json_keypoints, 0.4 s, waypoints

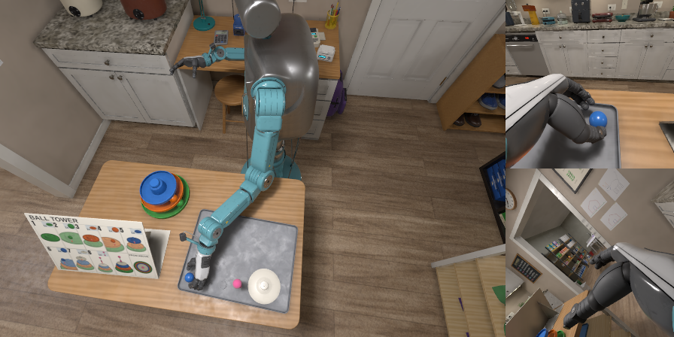R 428 -157 236, 34 94 0, 94 -34 3, 96, tips 15 -12 123, 21 106 124, 4 106 125. L 370 725 45, 59 17 -79, 28 -96 0, 46, tips 15 -17 124, 21 -77 125, 4 -78 125. Base. Camera 100 835 1075, 1 -48 -88, -100 4 -4
{"right": {"points": [387.2, -269.7, 236.2, 373.8, -137.1, 234.1, 482.8, -176.8, 237.8], "thumb": [15.0, -12.0, 123.1], "index": [21.2, 105.6, 124.3], "middle": [4.0, 106.3, 125.3]}, "left": {"points": [299.3, 704.7, 140.0, 379.3, 693.8, 45.5, 360.9, 756.7, 45.3], "thumb": [15.0, -16.9, 123.9], "index": [21.2, -76.9, 125.3], "middle": [4.4, -77.8, 125.2]}, "base": [0.0, 0.0, 0.000]}

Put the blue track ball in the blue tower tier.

{"right": {"points": [387.1, -269.8, 236.5, 373.7, -137.2, 234.4, 482.7, -176.9, 238.1]}, "left": {"points": [307.7, 707.5, 123.0, 388.0, 696.4, 28.5, 369.2, 760.3, 28.5], "thumb": [15.1, -15.8, 124.0], "index": [21.2, -77.7, 125.3], "middle": [4.4, -78.1, 125.3]}, "base": [-0.1, -0.2, 0.000]}
